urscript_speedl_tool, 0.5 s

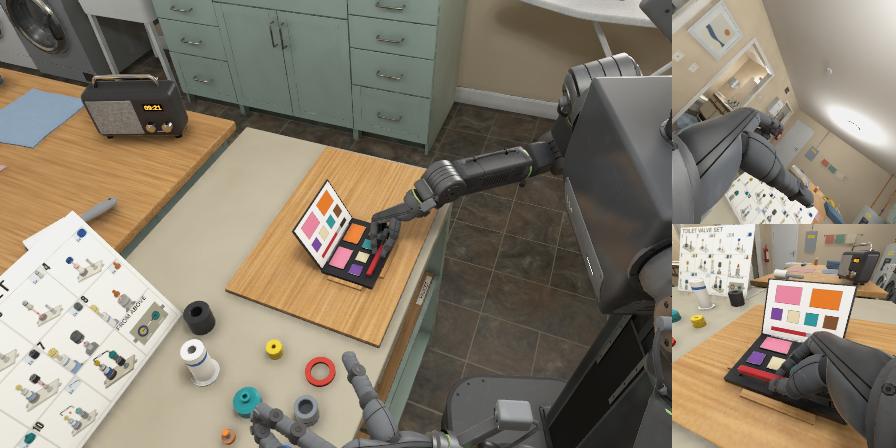R 36 820 671, -27 78 -57, -91 0 42, 0, tips 14 29 105, 13 48 106, 6 37 56, -8 35 50, -18 34 45. L -53 411 183, -63 -10 77, 72 29 62, 81, tips 13 10 103, 18 -89 104, 3 -89 105, -11 -90 102, -24 -88 86. Base. Camera 862, -5 73 68, 100 7 0

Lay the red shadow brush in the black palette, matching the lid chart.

speedl(in_tool([-0.003, 0.001, 0.000, 0.00, 0.00, 0.00]), a=5) # right
rq_move(255) # right
set_thumb([0.000, 0.000, 0.000]) # right
set_index([0.000, 0.000, 0.000]) # right
set_middle([0.000, 0.000, 0.000]) # right
set_ring([0.000, 0.000, 0.000]) # right
set_little([0.000, 0.000, 0.000]) # right
speedl(in_tool([0.000, 0.000, 0.000, 0.00, 0.00, 0.00]), a=5) # left
rq_move(0) # left
set_thumb([0.000, 0.000, 0.000]) # left
set_index([0.000, 0.000, 0.000]) # left
set_middle([0.000, 0.000, 0.000]) # left
set_ring([0.000, 0.000, 0.000]) # left
set_little([0.000, 0.000, 0.000]) # left
set_base([0.000, 0.000, 0.000])
